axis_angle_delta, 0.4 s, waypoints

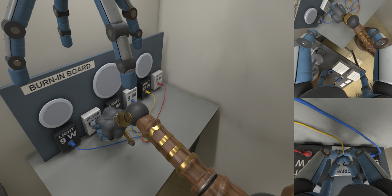R 854 201 61, 71 19 -67, 27 81 52, 4, tips 0 -13 177, 14 1 177, 0 10 175, -12 0 176. L 618 279 501, 0 0 -100, 0 -100 0, 195, tips 0 110 179, 110 0 179, 0 -110 179, -110 0 179. Camera 347 397 616, 57 -55 -60, -68 -73 2

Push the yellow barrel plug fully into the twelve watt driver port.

right position: 1.0 0.1 0.0; rotation: 0.90 0.23 0.36 0.1; gripper: 0.0; thumb: 0.0 1.2 -0.7; index: -2.0 -0.1 -1.2; middle: 0.0 -1.4 -0.9; ring: 1.6 0.1 -1.0
left position: 0.1 0.0 0.0
